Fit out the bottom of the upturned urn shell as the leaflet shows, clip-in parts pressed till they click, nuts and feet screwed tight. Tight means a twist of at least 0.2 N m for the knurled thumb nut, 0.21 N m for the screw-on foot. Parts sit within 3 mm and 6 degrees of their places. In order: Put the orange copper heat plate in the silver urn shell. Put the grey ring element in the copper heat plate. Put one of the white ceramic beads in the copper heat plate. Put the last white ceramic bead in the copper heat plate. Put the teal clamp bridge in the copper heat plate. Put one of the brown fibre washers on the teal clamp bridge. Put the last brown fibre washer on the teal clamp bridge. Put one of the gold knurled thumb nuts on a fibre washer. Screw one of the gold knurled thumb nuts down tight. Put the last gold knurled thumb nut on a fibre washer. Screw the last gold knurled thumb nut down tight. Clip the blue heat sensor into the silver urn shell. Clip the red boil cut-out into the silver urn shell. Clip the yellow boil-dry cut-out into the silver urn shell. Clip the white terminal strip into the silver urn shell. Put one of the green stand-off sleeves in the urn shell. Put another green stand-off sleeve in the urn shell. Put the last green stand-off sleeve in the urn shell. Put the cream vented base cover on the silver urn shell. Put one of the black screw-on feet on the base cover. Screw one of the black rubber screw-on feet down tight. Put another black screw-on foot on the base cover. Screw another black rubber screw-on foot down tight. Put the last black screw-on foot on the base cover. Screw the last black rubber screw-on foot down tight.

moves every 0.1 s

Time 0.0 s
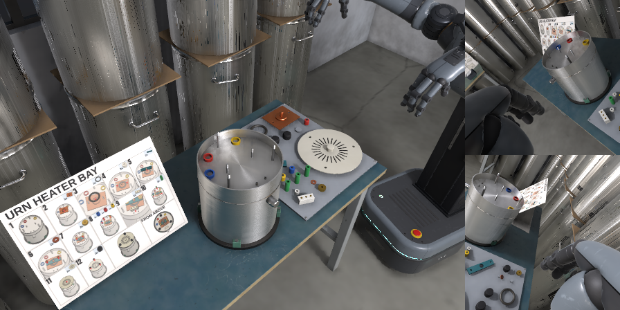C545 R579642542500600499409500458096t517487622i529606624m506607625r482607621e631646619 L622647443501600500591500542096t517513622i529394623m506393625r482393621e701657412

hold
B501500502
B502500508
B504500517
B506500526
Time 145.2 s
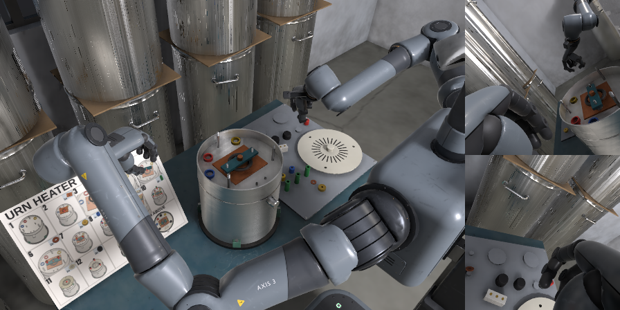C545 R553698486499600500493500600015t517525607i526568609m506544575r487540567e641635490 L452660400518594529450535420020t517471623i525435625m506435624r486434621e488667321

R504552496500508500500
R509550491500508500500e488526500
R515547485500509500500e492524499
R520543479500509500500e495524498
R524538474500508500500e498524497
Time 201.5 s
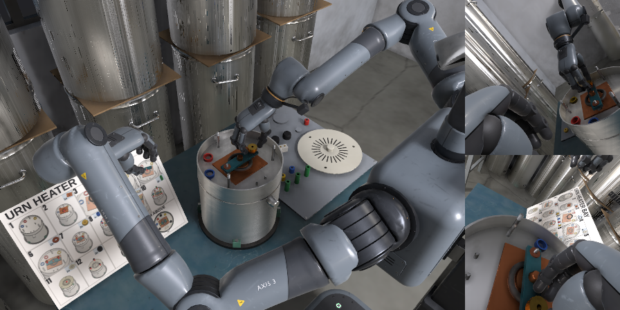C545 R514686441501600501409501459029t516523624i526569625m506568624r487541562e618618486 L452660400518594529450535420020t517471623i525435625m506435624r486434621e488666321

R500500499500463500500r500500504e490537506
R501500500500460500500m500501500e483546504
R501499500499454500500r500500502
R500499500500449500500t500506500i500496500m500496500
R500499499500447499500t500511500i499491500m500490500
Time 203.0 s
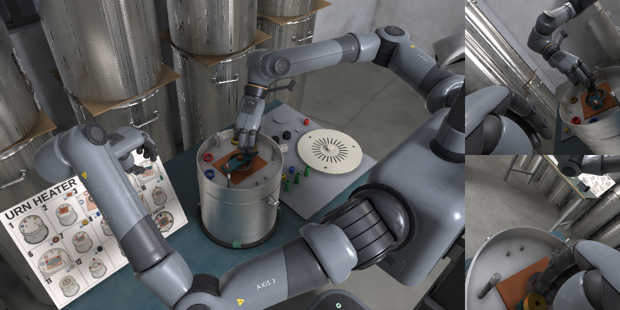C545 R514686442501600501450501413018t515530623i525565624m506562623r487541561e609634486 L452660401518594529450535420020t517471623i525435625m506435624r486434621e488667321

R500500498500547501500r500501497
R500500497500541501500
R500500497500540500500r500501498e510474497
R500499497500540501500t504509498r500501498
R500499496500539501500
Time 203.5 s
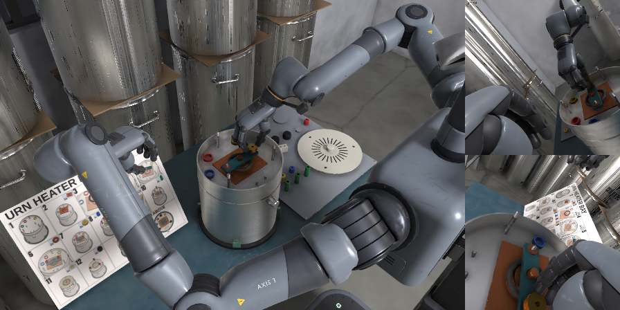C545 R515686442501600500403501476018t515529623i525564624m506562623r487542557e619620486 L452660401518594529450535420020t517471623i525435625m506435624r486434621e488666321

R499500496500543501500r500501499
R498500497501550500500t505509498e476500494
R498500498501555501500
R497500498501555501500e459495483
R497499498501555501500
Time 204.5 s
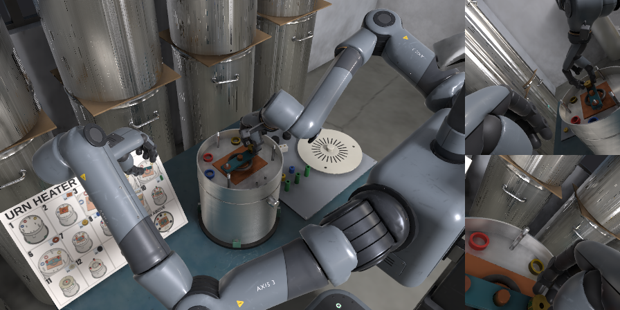C545 R514686441501600499452501588020t515527623i525565624m506564623r486543556e596620478 L452660400518594529450535420020t517471623i525435625m506435624r486434621e488666321

R500500500500451501500t500498500i500503500m500502500
R500500500500448501500t500498500i500503500m500502500
R500500500500448500500t500498500m500502500e538503515
R500499501499448501500
R500499500499451501500e522492504
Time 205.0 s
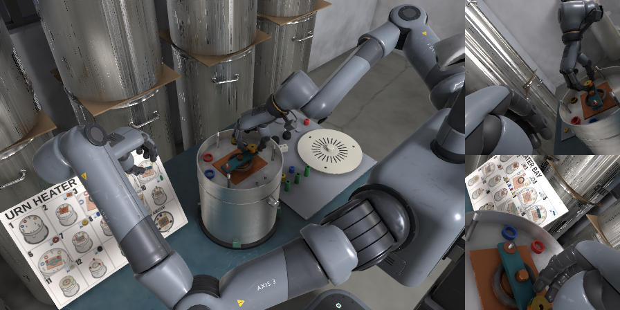C545 R515686441501600500401501510027t516524624i525568624m506566623r486543556e616621486 L452660400518594529450535420020t517471623i525435625m506435624r486434621e488667321

R500498500499457501500m500502500r500499504
R499498501499462500500r500499505
R499499500499463500500r500499504
R500500499500463500500t501500500i500501500m500501501r500499503e492529505
R500500500500462500500m500501501r500499503e486545505
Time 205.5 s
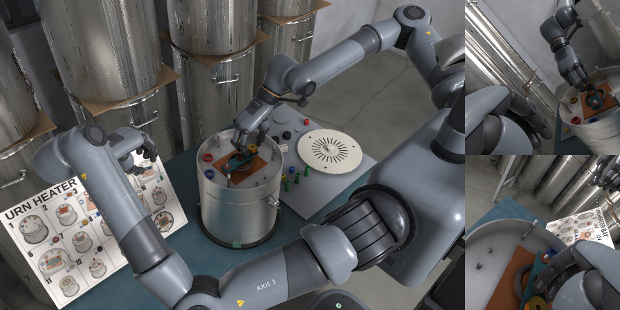C545 R514686441500600501421501439029t516523624i525569624m506568624r487541561e616624487 L452660400518594529450535420020t517471623i525435625m506435624r486434621e488666321

R501500500500456500500
R500500500500449500500i500498500m500498500r500499505
R500499499500447499500i499493500m500492500
R500500498500451499500i499489500m500489500
R500500499500469499500t500504500i500501500m500500499r500501500
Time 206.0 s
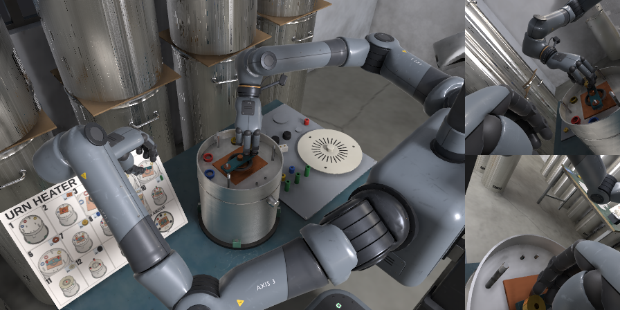C545 R514686440499600500498500400023t517523624i525564625m506563625r487540567e599639482 L452660400518594529450535420020t517471623i525435625m506435624r486434621e488666321

Rt501510498i500501499m500501499r500500498
Rt501514498i500500499m500501499r500500497
Rt501512497r500500497
R501499499500503500500t502511498r500500497e502495502
R501500498501523500500t502510498i500496499m500498500r500500497
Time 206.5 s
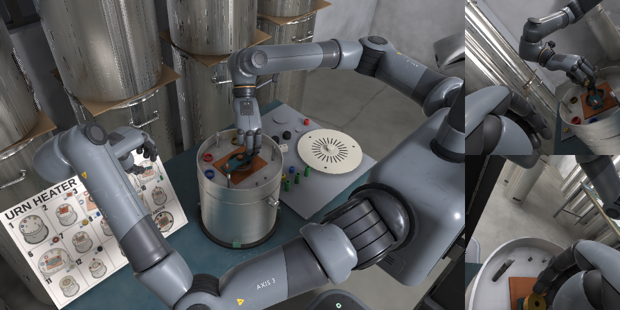C545 R514686441500600499506499400019t516528623i525565624m506562623r487540563e596639480 L452660401518594529450535420020t517471623i525435625m506435624r486434621e488667321

R501500498501544500500r500500497
R502500499500552500500i500495499r500500497e543485518
R502500498500552500500r500500497
R501500498500548500500t505510498e530469506
R501500497500543500500r500501498
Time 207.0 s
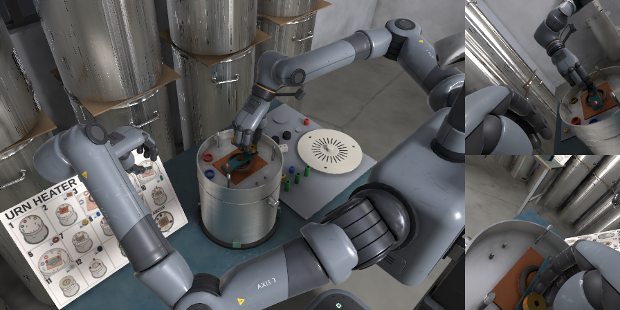C545 R514686442501600501426501432017t514529623i525564624m506561623r487540559e615629487 L453660401518594529450535420020t517471623i525435625m506435624r486434621e488666321

R501500497500540500500
R501500496499539501500e506482497
R500500497500540501500r500501499
R499500497500542501500
R499500497501548501500r500501499
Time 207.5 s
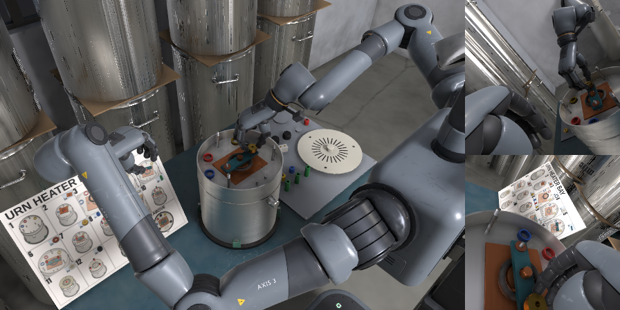C545 R515686442501600500400501502017t515529623i525564624m506561623r487542557e617621486 L453660401518594529450535420020t517471623i525435625m506435624r486434621e488666321

R499500497501553501500r500501499e469499490
R498500497501555501500
R497499498501555500500t505510498
R497499498501555500500e453499475
R497499499502544501500t503506499i500498500
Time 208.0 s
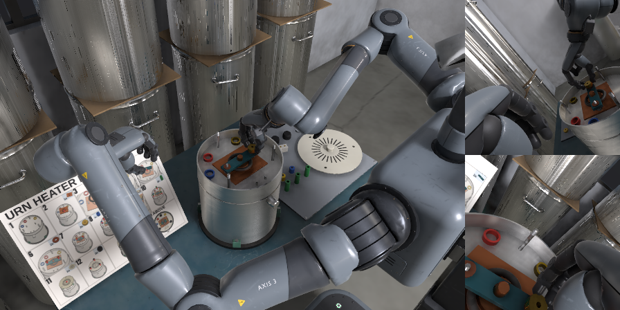C545 R515686441501600499450502587017t515529623i525564624m506561623r486543556e597621478 L453660400518594529450534420020t517471623i525435625m506435624r486434621e488666321

R497499499502516501500t500501500i500499500
R498499500501488500500t500499500i500501500m500501500
R499500501500466500500t500499500i500502500e526497515
R499500500499453501500t500499500i500503500m500502500
R500500499499448501500t500498500i500503500m500502500e542502520
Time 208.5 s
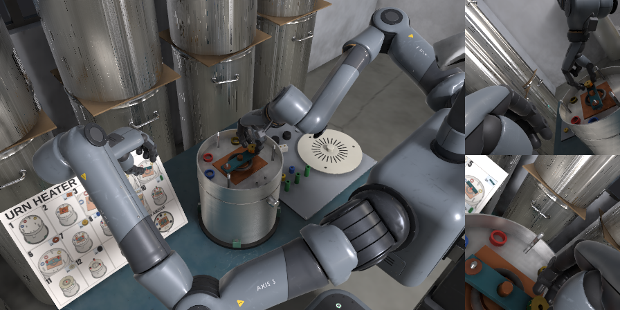C545 R514686441501600500428501569022t515526624i525566624m506563624r486543556e603621482 L452660400518594529450535420020t517471623i525435625m506435624r486434621e488667321

R501500500500447501500t500497500i500503500m500504500
R501500501499448501500t500497499
R501500501499450500500t500498499m500503500r500499502e525496506
R500499500499455501500t501500500i500501500m500503500r500499505e513488500
R499498499499460501500i500501500r500499505
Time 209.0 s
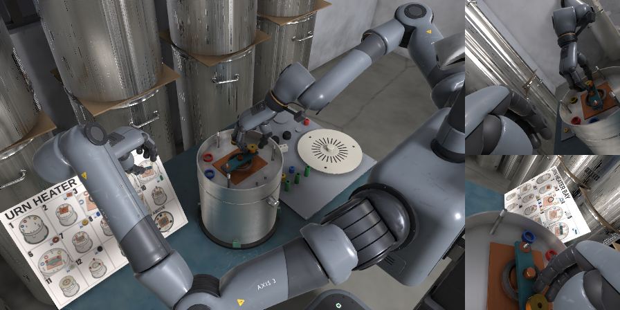C545 R515686441501600501402501481029t515522623i525569624m506568624r487542558e618619486 L452660401518594529450535420020t517471623i525435625m506435624r486434621e488666321

R499499500499463500500t502501500i500501500r500499505
R499500500499463500500i500501500m500501501r500499505e492524504
R500500499500463500500r500499505e487542505
R501500500500458500500
R501500500500451500500m500499500
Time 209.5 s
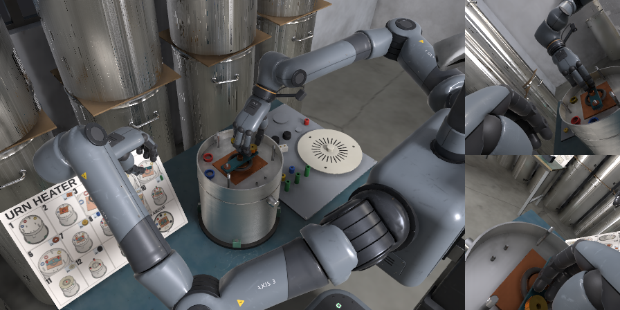C545 R515686441500600501440500420030t517523623i526570624m506570625r487540566e613632487 L452660401518594529450535420020t517471623i525435625m506435624r486434621e488667321

R500499499500448500500t500506500i499494500m500493500
R500499499500447499500t500511500i499489500m500489500
R500500499500463499500t500511500i499489500m500494500
R500500499500485499500t500498500i500495500m500494500
Rt500504499i500499499m500500499
